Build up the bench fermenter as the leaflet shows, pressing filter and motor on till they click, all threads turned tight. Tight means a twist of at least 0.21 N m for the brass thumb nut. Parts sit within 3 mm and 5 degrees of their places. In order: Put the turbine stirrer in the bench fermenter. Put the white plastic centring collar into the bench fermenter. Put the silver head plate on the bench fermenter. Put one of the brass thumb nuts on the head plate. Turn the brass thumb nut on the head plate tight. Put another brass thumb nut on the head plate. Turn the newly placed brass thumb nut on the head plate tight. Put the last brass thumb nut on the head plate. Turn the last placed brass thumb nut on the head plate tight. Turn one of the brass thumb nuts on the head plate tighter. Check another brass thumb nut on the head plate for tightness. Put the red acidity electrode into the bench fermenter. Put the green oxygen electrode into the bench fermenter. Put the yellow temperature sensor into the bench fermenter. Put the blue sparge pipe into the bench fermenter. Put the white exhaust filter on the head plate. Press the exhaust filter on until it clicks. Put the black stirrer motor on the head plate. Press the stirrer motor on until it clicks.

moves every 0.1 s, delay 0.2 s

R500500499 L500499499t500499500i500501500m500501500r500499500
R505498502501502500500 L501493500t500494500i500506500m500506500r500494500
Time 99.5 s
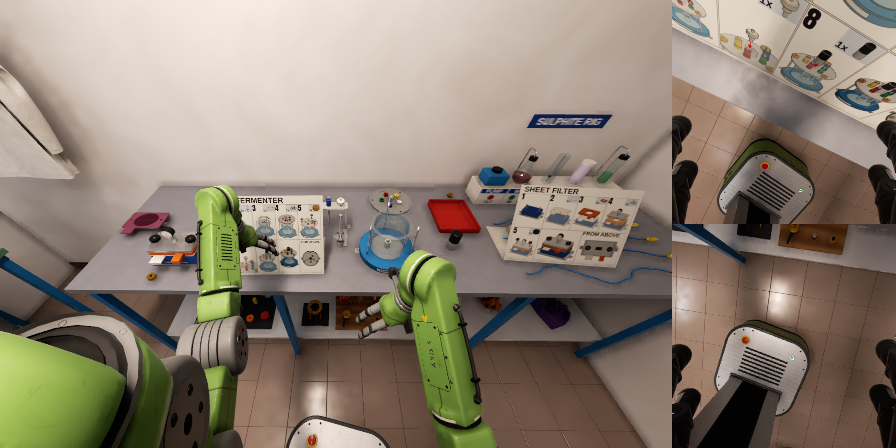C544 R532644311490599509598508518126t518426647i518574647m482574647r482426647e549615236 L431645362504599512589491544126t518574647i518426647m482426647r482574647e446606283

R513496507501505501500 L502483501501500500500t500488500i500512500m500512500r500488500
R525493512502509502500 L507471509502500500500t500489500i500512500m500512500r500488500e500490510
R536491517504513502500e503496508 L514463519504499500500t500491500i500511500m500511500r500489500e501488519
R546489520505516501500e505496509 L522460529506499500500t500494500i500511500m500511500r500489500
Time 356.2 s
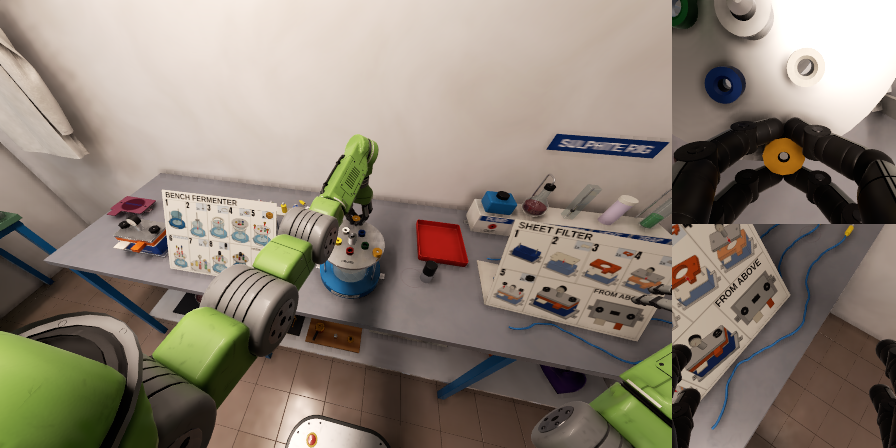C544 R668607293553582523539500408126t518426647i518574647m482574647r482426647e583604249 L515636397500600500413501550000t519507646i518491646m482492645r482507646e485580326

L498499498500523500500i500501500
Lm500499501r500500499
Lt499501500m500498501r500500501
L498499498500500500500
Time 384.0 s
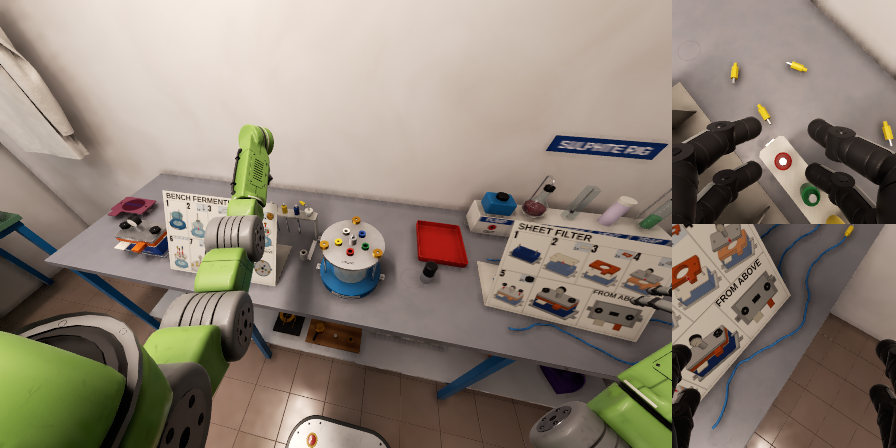C544 R669608293553582523539500408126t518426647i518574647m482574647r482426647e584605249 L421623429466584542578501562032t518524647i518476647m482476647r482525647e448585327

L500526498
L500518498
L500509498
hold
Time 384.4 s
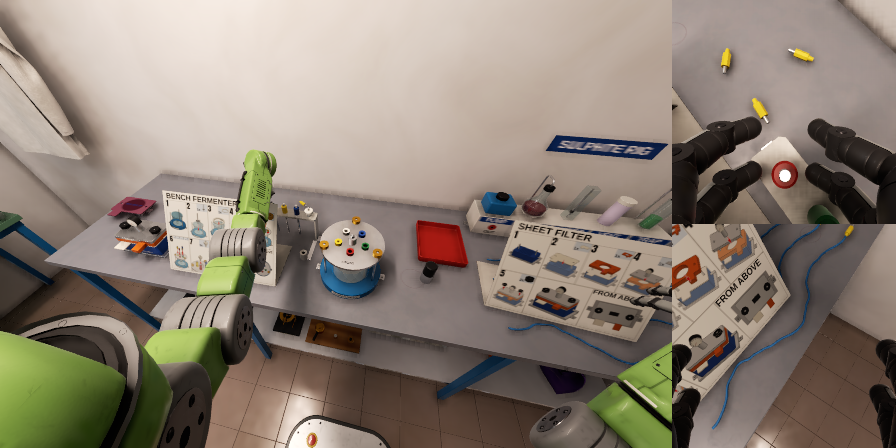C544 R669608293553582523539500408126t518426647i518574647m482574647r482426647e584605249 L420640430465584543578500563032t518524647i518476647m482476647r482525647e447593325

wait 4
L500499498
hold
hold
hold
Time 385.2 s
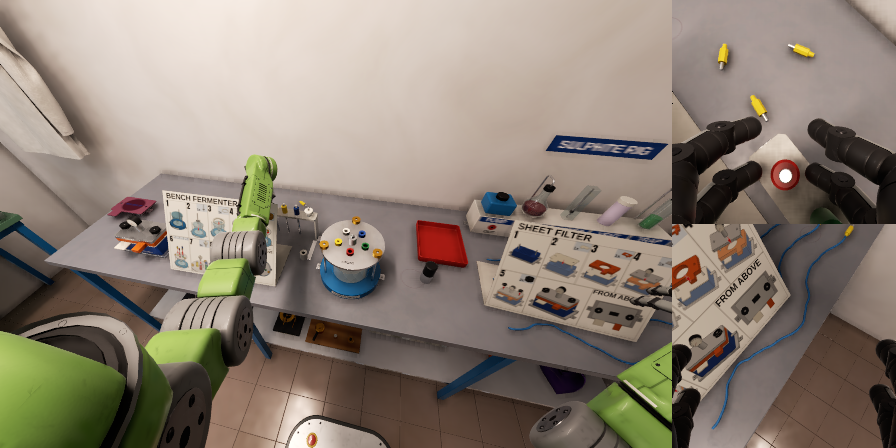C544 R669608293553582523539500408126t518426647i518574647m482574647r482426647e584605249 L420641429466583543578500563032t518524647i518476647m482476647r482525647e447593325

Lm500511500r500491501
Lm500515497r500486497
Lm500515496r500485496
Lm500516494r500484494
Lm500517493r500483493
hold
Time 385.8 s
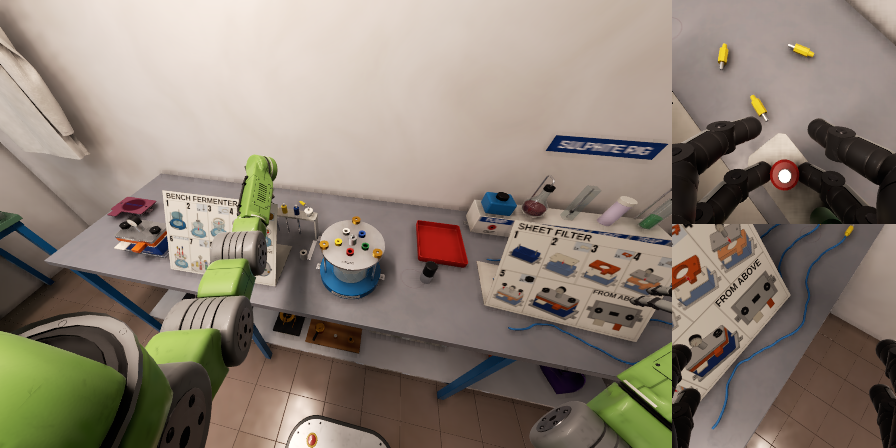C544 R669608293553582523539500408126t518426647i518574647m482574647r482426647e584605249 L420641429466583543578500563032t518524647i518476647m482484646r482517646e447593325

Lm500516493
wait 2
L500492498
L500483498
L500471499
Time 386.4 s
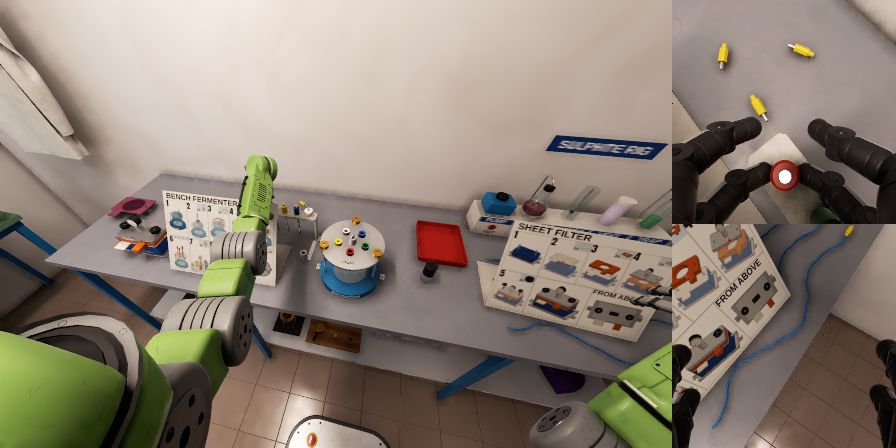C544 R669608293553582523539500408126t518426647i518574647m482574647r482426647e584605249 L420641429466583543578500563032t518524647i518476647m482485646r482517646e447593325

L500463498
L500453498
L499447498
L499444499
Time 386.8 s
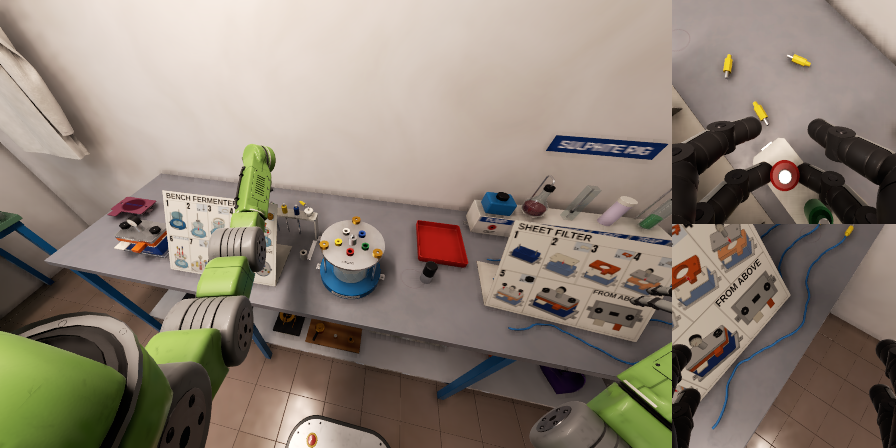C544 R669608293553582523539500408126t518426647i518574647m482574647r482426647e584605249 L420631429466583543578500562032t518524647i518476647m482485646r482517646e447590326

L501446498
L509450494500501500500
L520454488500504500500
L531464481500506500500
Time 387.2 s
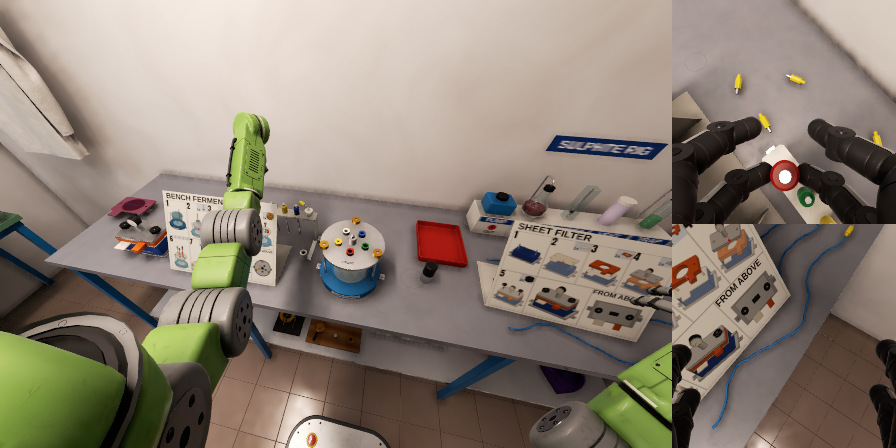C544 R669608293553582523539500408126t518426647i518574647m482574647r482426647e584605249 L421609429466583543578500562032t518524647i518476647m482485646r482517646e447578328

L539472477500508500500
L543481474499509500500
L545485472499510500500
L545489471499510500500
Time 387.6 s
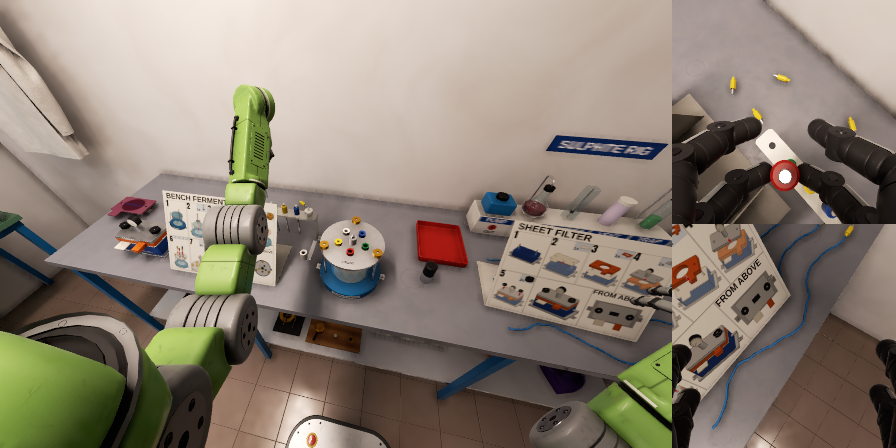C544 R669608293553582523539500408126t518426647i518574647m482574647r482426647e584605249 L435591422470583548584499554032t518524647i518476647m482485646r482517646e454576323

L544492470499511500500
L543494469499511500500
L543496468499511500500
L543497467499512500500
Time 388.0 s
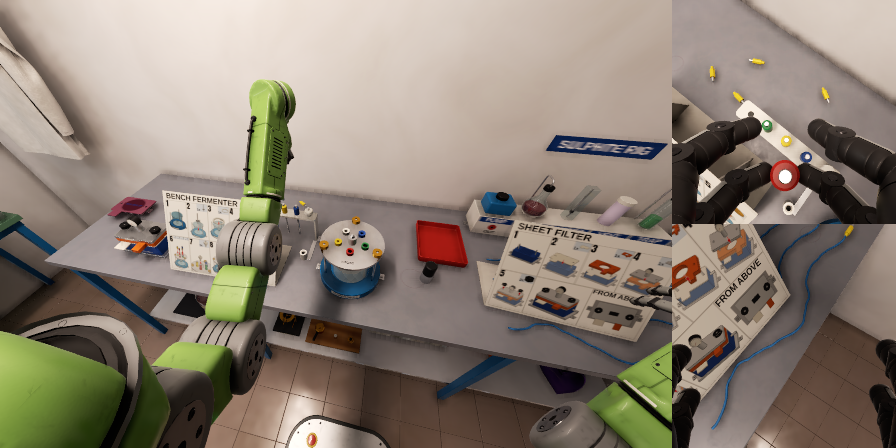C544 R669608293553582522539500408126t518426647i518574647m482574647r482426647e584605249 L454587410477582552591500541032t518524647i518476647m482485646r482517646e461581314

L543498467499512500500
L542500466499512500500
L541501465499513500500
L541502465499513500500
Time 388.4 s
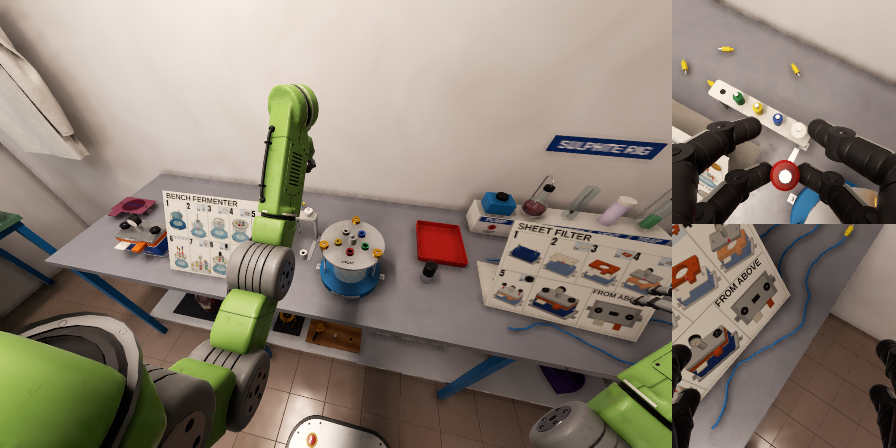C544 R669608293553582523539500408126t518426647i518574647m482574647r482426647e584605250 L473585397486582555597500524032t518524647i518476647m482485646r482517646e467585305

L540504464498514500500
L539506464498514500500
L539507464499515500500
L537509465499514499500
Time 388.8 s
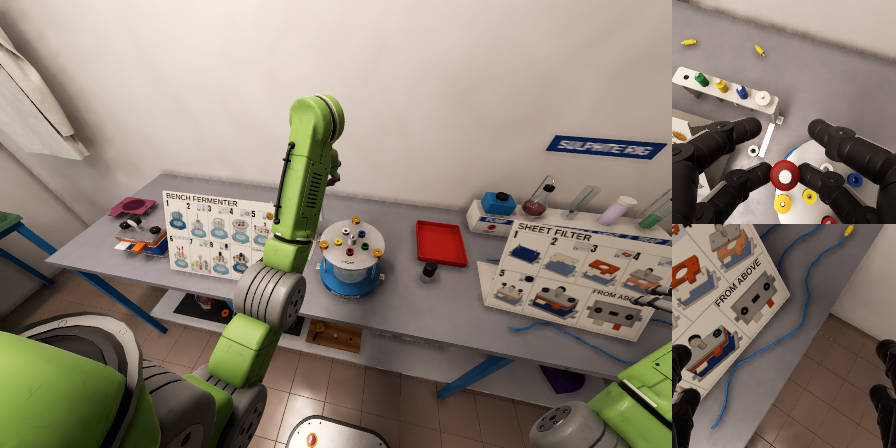C544 R669608293553582523539500408126t518426647i518574647m482574647r482426647e583605250 L488586384495583556600500508032t518524647i518476647m482485646r482517646e471587297

L533511468499513499500
L525513475499511500500
L516514483500508500500
L507514492
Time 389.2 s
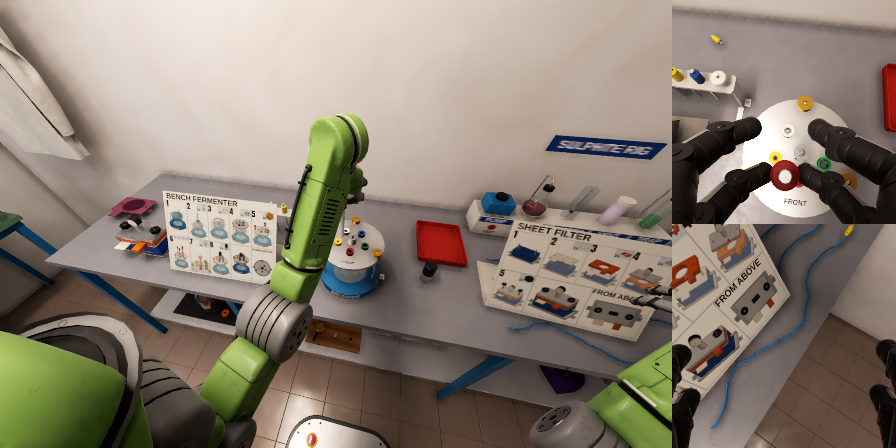C544 R668608294553582523539500408126t518426647i518574647m482574647r482426647e583605250 L505589370507583556599500488032t518524647i518476647m482485646r482517646e473592288

L502514497
L499512499499500500500
L498511499
L499509499
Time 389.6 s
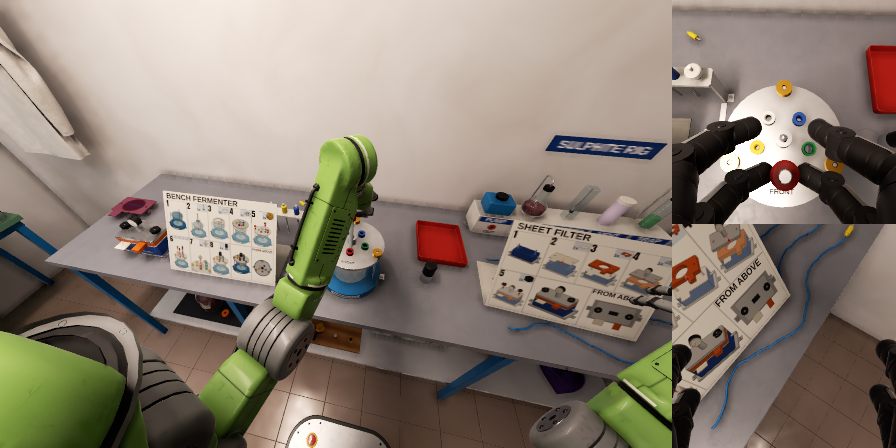C544 R668608294553582523539500408126t518426647i518574647m482574647r482426647e583605250 L510595366511583555598500481032t518524647i518476647m482485646r482517646e473597284

L499508498
L499506498
L498502499
hold
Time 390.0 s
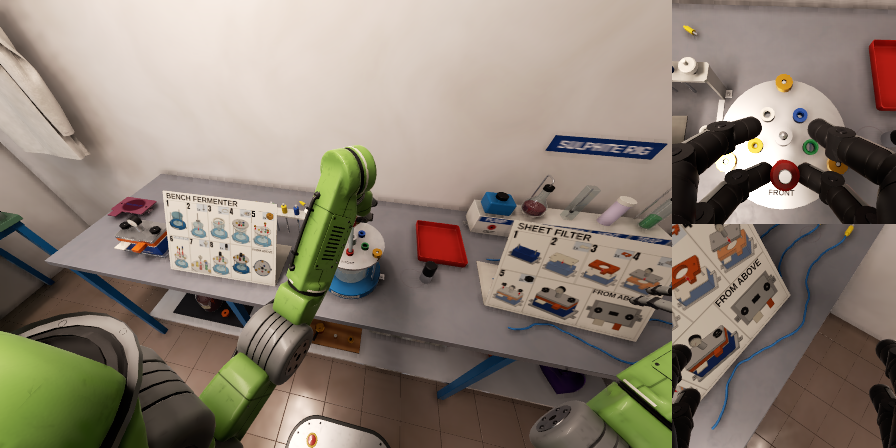C544 R668608294553582523539500408126t518426647i518574647m482574647r482426647e583605250 L510600366510583555598500481032t518524647i518476647m482485646r482517646e473600283

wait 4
L498499499
hold
hold
hold
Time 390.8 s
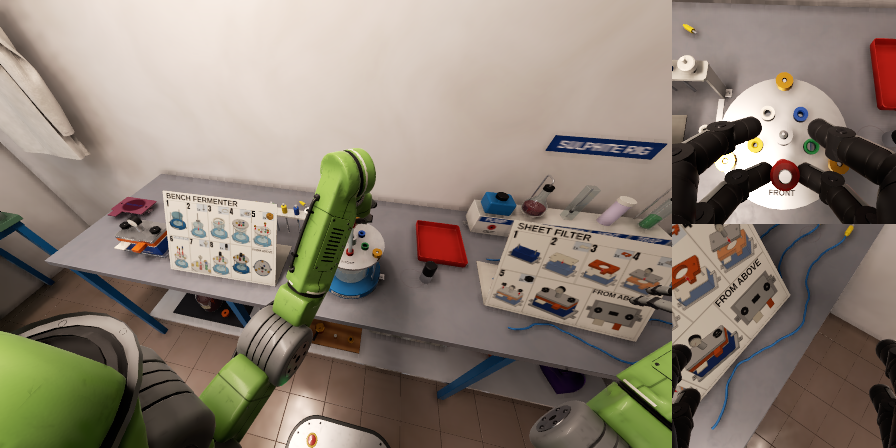C544 R668608294553582523539500408126t518426647i518574647m482574647r482426647e583605250 L509600366510583555598500481032t518524647i518476647m482485646r482517646e473600283

L499507500
L499517500
L498527500
L498533500
L499536500
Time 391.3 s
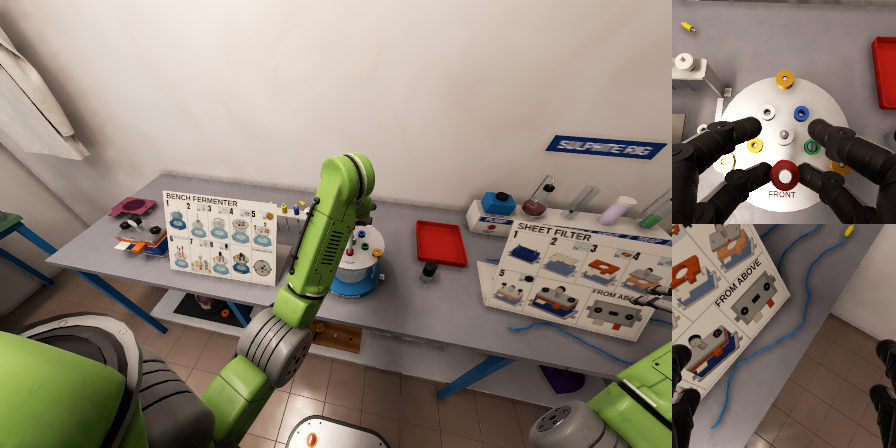C544 R668608294553582523539500408126t518426647i518574647m482574647r482426647e583605250 L509604366510583555598500481032t518524647i518476647m482485646r482517646e472602283

L499536499
L499531499
L499526499
L499520499
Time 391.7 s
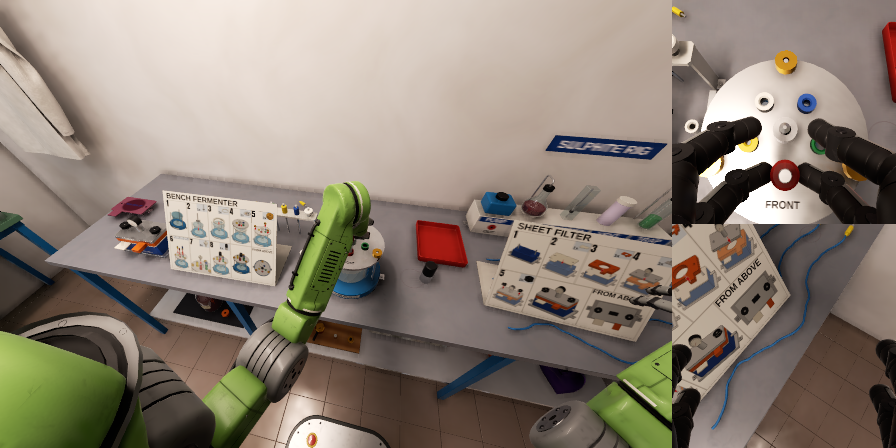C544 R668608294553582523539500408126t518426647i518574647m482574647r482426647e584605250 L509618367510583554598500481032t518524647i518476647m482485646r482517646e470611279

L499515499
L498507499
Le501511503
hold
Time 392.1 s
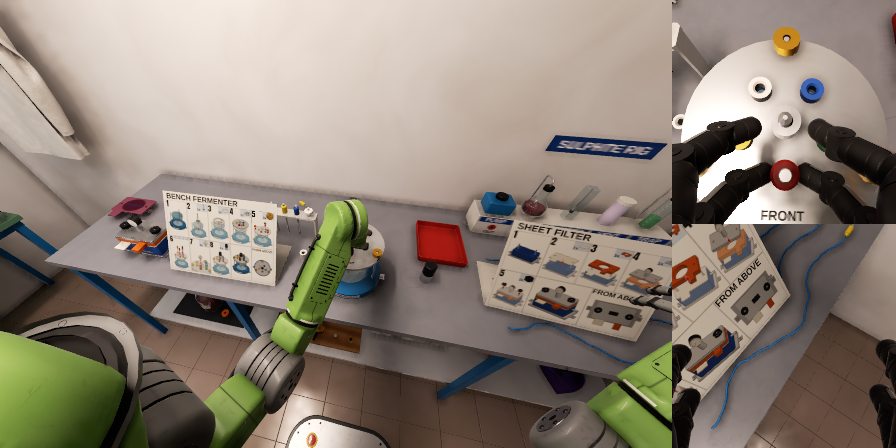C544 R669608294553582523539500408126t518426647i518574647m482574647r482426647e584605250 L509628367510583554598500481032t518524647i518476647m482485646r482517646e469616277

hold
Lm500512495r500487495
Lm500504499r500496499
Lm500499500r500501500
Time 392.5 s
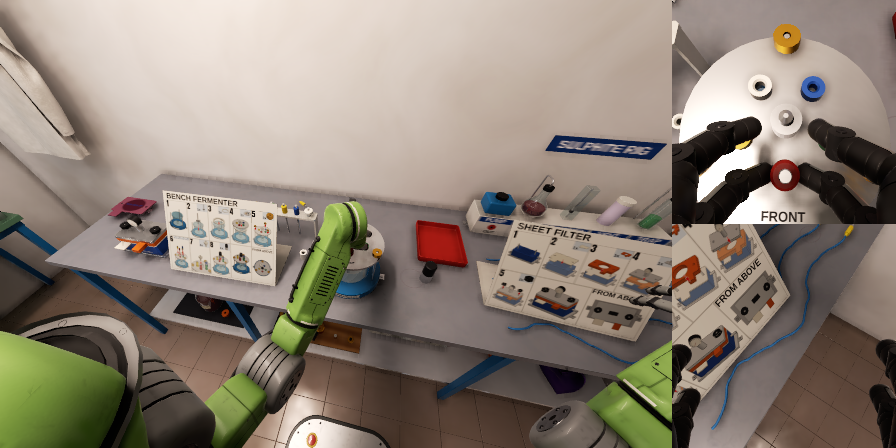C544 R668608294553582523539500408126t518426647i518574647m482574647r482426647e583605250 L509628367510583555598500481032t518524647i518476647m482485646r482517646e469618277

Lt500502500i500498500m500499500r500501500
Lt500503500i500497500m500498500r500501500
Lt500504500i500496500m500498500r500502500
Lm500497500r500503500
Lt500500499i500499500
L499497499t500499500m500494500r500505500
